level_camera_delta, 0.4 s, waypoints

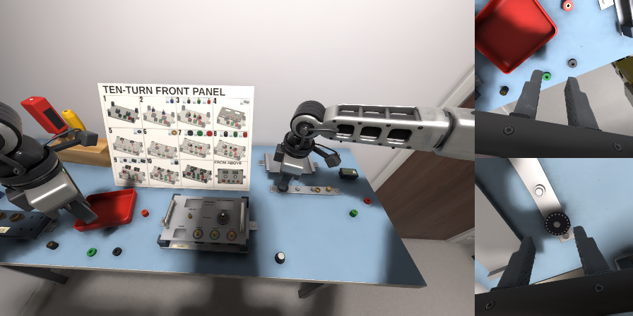R 136 418 327, -4 100 6, -29 4 -96, 47. L -311 340 180, 0 100 0, 76 0 -65, 28. Base. Head 0 46. Camera 472, 0 72 70, 100 0 0

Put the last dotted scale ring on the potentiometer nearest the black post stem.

R504498492508564517500 L500499499500500500500 B500500500
